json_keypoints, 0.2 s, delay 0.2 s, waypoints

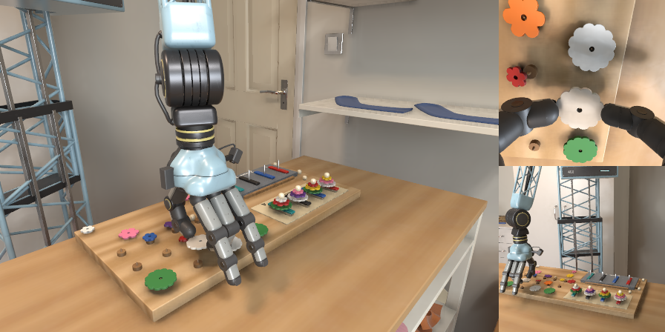R 663 -301 61, 0 0 -100, 90 -43 0, 41, tips 0 -35 158, 30 109 168, 0 29 159, -30 109 168. Camera 895 -757 373, -28 90 -32, 95 30 -1
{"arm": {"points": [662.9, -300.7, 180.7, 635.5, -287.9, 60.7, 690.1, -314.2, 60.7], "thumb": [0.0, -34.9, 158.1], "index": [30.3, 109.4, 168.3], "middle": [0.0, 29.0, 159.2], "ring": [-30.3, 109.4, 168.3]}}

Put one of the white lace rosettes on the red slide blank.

{"arm": {"points": [668.8, -223.1, 203.1, 647.0, -217.2, 83.0, 691.3, -229.9, 83.2], "thumb": [0.0, -30.9, 157.1], "index": [30.3, 100.7, 173.1], "middle": [0.0, 23.5, 158.0], "ring": [-30.3, 100.7, 173.1]}}
